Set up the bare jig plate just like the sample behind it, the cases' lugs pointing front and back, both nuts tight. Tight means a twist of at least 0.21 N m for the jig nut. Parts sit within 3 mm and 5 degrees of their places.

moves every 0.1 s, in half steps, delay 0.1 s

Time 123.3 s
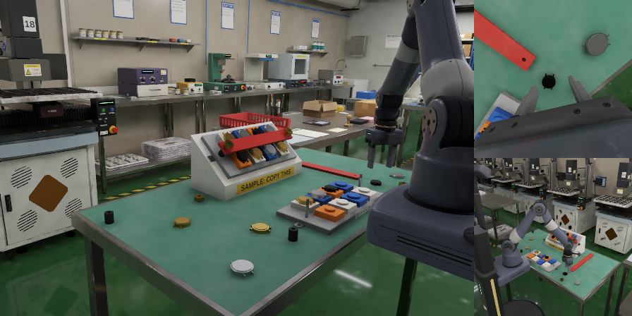C516 R622589548500600500594500533062e618463496

R550496532500440500500
R548500532500440500500
R548500532500440500500
R548504532500440498500
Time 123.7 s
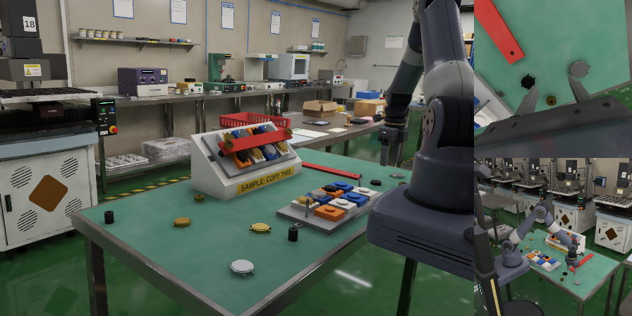C516 R631588555500600500574500567062e622465499

R548506532500442498500
R539510526500450500500
R528512519502462500500
R516516510502472500500
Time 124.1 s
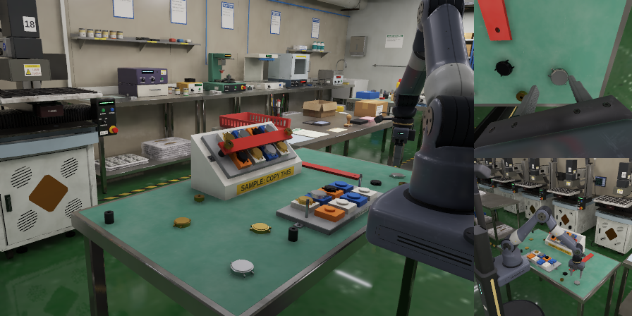C516 R641590561500600500541500591062e628470503

R507518504500482500500
R504514501500492498500
R500506500
hold
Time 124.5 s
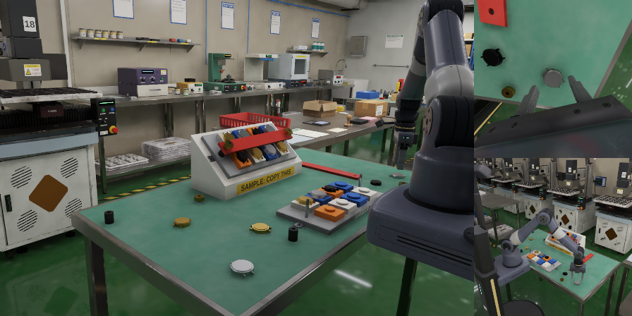C516 R643594563500600500527500596062e629473505

R499500498500500500500
R500500498
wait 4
R499496498
hold
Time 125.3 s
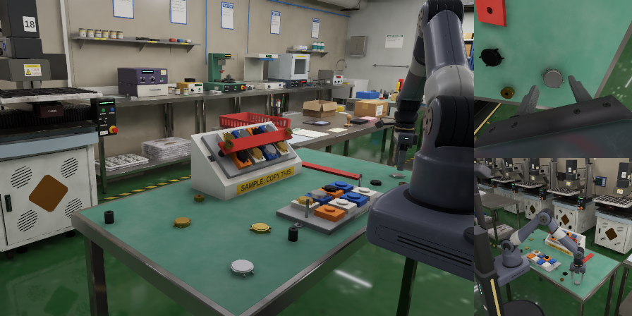C516 R643594563500600500527500596062e629473505

hold
hold
R500518500500498500500
R500536500500494500500
R500542498
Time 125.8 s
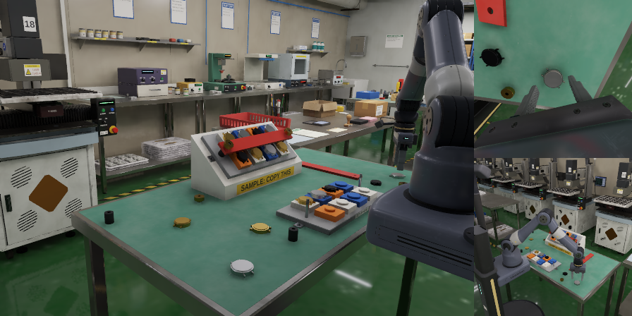C516 R643595563500600500526500597062e629474506

R500536498
R500520500
R500506500
hold
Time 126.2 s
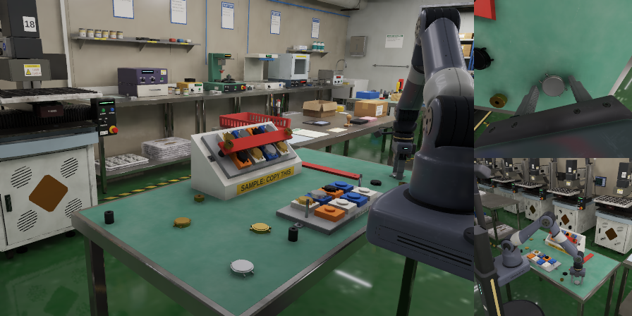C516 R643602563500600500524500597062e630478509

R499498498500498500472
hold
hold
hold
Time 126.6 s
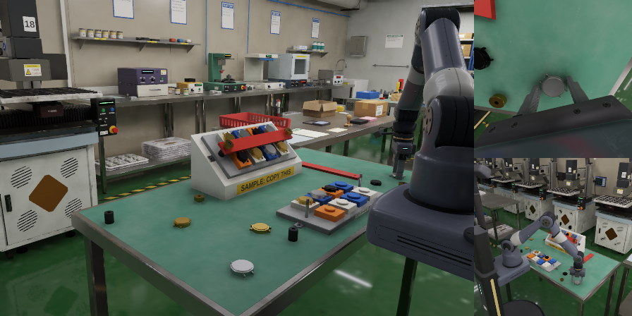C516 R643602563500600500523500597050e630478509

hold
hold
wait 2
R499476498500506500500
R495448495500514500500
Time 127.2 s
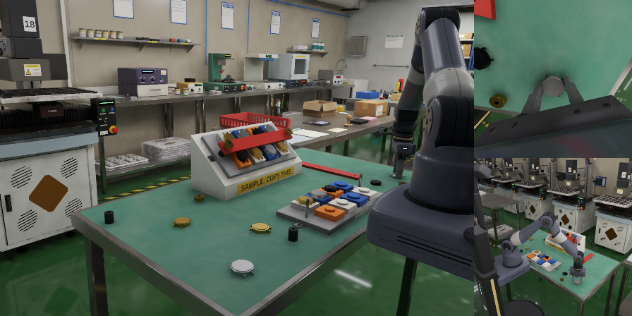C516 R643602563500600500523500597045e630478509

R477426482500522500500
R458418467500530500500
R432432451500538500500
R412456436500540500500
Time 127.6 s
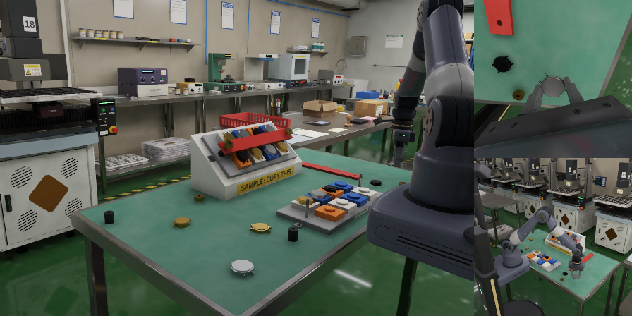C516 R638588560500600501539499592045e626468501

R400478429500540502500
R398492426500540502500
R398498426500540502500
R396500426500542502500
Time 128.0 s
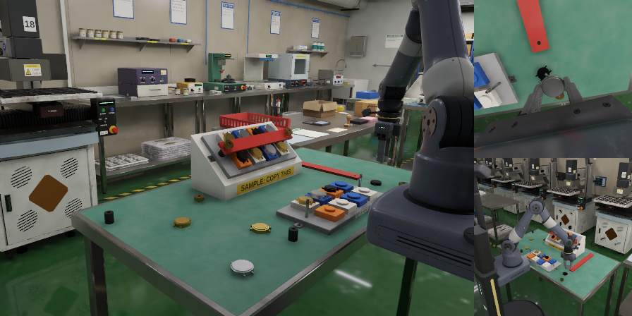C516 R618582545500600501564499577045e615458490

R396500426500542502500
R396500426498540501500
R398500426498540501500
R404504430500538502500
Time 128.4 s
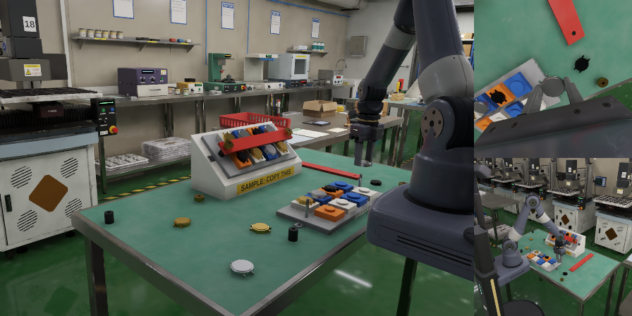C516 R596582529500600501585499553045e604453482

R425516445500532502500
R448530461500526502500
R474534481500514500500
R491530494500504500500
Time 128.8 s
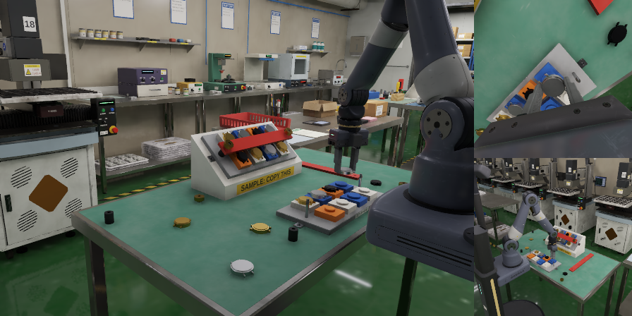C516 R579587516500600500596500530045e594453480

R500518500
R501506502
hold
R500500500
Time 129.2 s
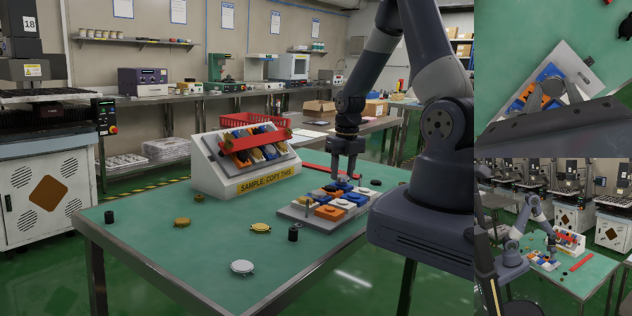C516 R578590516500600500596500529045e593454482

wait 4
R502500499
hold
R502500500
hold
hold
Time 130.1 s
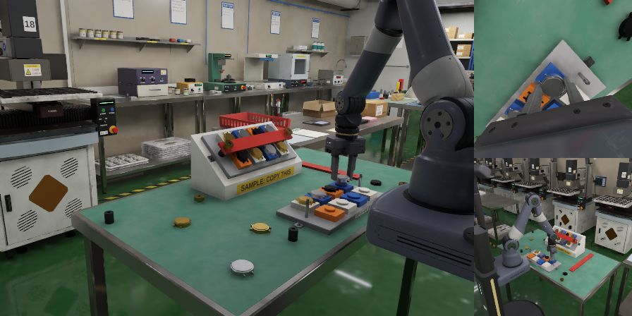C516 R578590516500600500596500529045e593455482

hold
R500506500500504500500
R500514500500506500500
R500516502
R500514500
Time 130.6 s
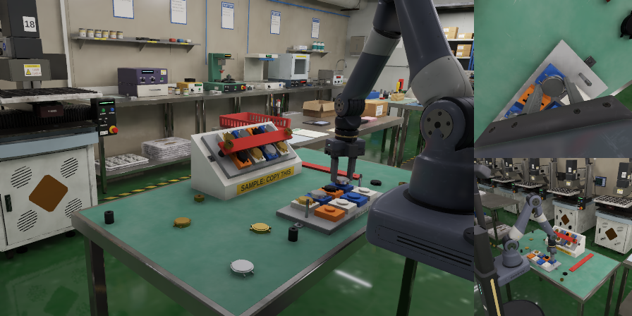C516 R578593516500600500596500527045e592456485

R502512500
R502510500
hold
R500502498
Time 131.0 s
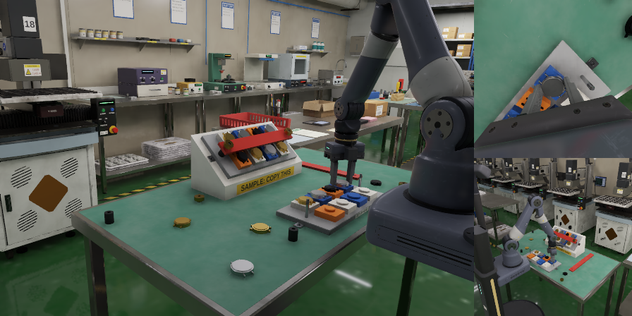C516 R578595516500600500596500527045e591457486

hold
hold
R500500500
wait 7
R500500500500500500510
R500500500500500500509
hold
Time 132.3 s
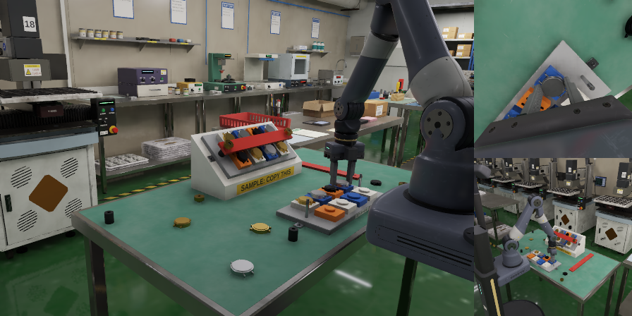C516 R578595517500600500596500527050e591457486

hold
R502494499
R502478499500504500500
R508460502500506500500
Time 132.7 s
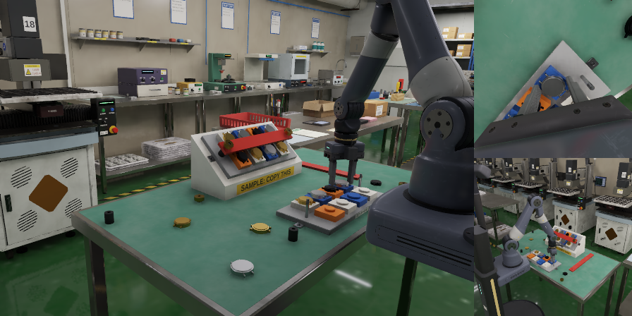C516 R578594516500600500596500526054e592457486

R524446512500512500500
R545442527500518500500
R571460546500524500500
R590480561500526500500
